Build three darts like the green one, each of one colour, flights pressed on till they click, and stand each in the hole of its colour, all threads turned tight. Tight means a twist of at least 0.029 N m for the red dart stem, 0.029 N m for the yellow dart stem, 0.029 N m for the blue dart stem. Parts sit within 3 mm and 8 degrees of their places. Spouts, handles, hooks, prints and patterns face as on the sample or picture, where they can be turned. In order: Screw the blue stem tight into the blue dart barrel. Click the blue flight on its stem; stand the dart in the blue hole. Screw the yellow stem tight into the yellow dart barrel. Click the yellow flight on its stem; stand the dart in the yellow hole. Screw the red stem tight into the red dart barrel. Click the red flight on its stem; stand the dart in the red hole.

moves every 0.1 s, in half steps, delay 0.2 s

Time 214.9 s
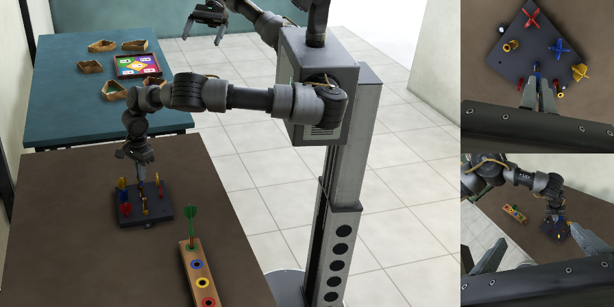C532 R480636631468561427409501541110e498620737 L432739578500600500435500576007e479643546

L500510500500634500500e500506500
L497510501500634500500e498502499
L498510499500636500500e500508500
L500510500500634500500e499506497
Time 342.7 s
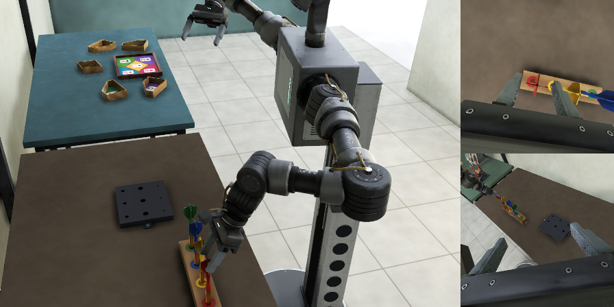C532 R480637631468561427409501541110e498620738 L493719463456589486471500596052e579651449

L502470501
L502482501
L502484501
L504482500
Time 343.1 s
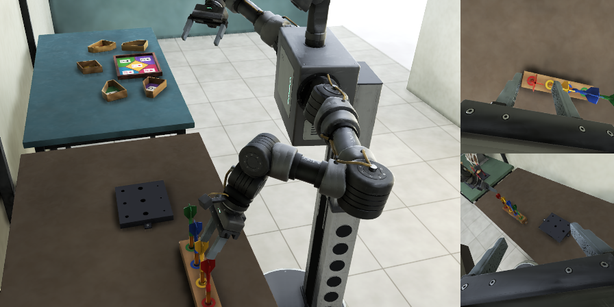C532 R480637631468561427409501541110e498620738 L494709464456589486471500596052e579650449

L504482502
L504482502
L502482501
L502482501
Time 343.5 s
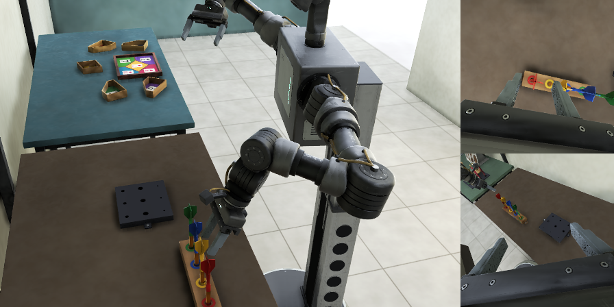C532 R480637631468561427409501541110e498620738 L495706464456589486471500596052e579650449

L502484501
L504484502
L504482502e500492500
Re498498504 L507482503e508482502
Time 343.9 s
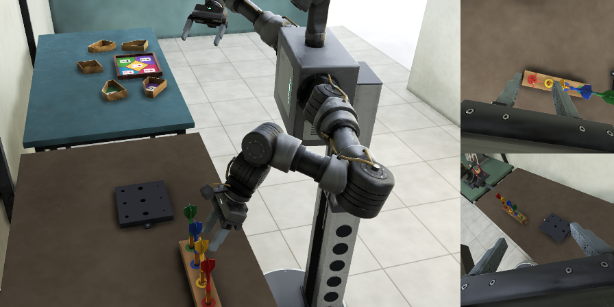C532 R480637631468561427409501541110e498620738 L495702464456589486471500596052e578649449

Re499500502 L514482504e514476502
L519482507e520476505
L521476507e522474506
L523478506e522476504
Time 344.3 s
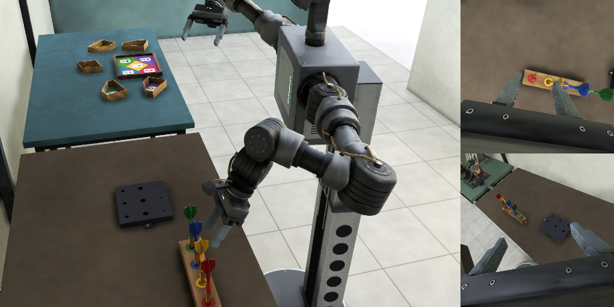C532 R480637631468561427409501541110e498620738 L496700464456589487471500596052e579647449

L533494511e537468506
L541512512e550458510
L536528512e543458511
L521532507e530470507
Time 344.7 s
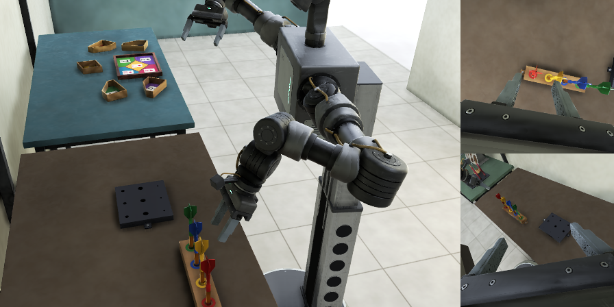C532 R480637631468561427409501541110e498620737 L503698466456589486471501596052e586640450

L506522501e512488503
L500512500
hold
hold
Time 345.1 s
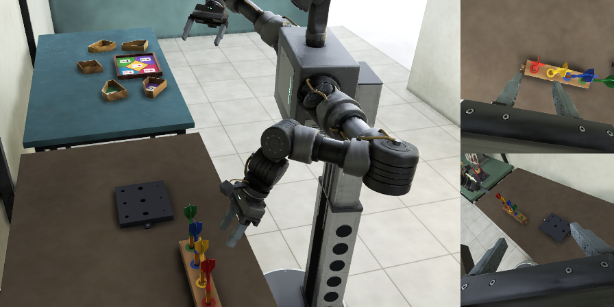C532 R480636631468561427409501541110e498620738 L505703467456589486471501596052e590637451

hold
hold
hold
hold
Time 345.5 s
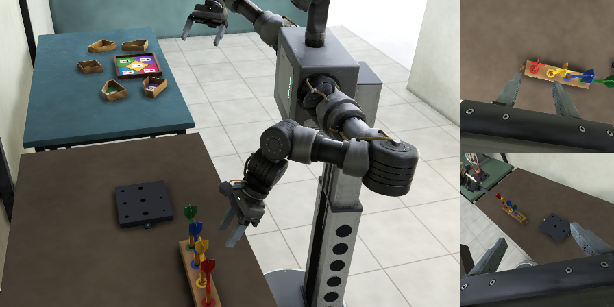C532 R480637631468561427409501541110e498620738 L505703467456589486471500596052e590637451

hold
hold
hold
hold
hold
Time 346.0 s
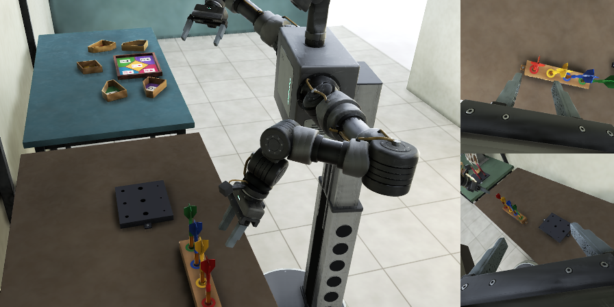C532 R480637631468561427409501541110e498620738 L505703467456589486471500596052e590637451

hold
hold
hold
hold
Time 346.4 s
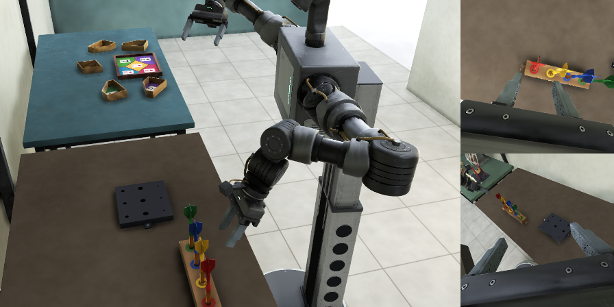C532 R480637631468561427409501541110e498620738 L505703467456589486471500596052e590637451

hold
hold
hold
hold
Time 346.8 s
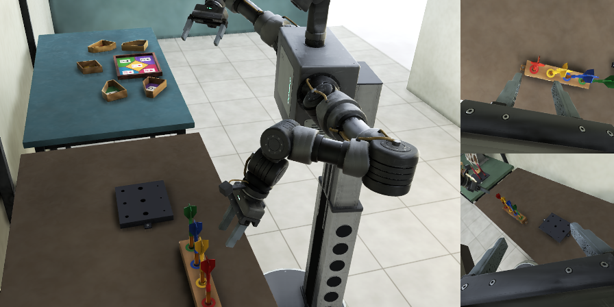C532 R480637631468561427409501541110e498620738 L505703467456589486471500596052e590637451

done
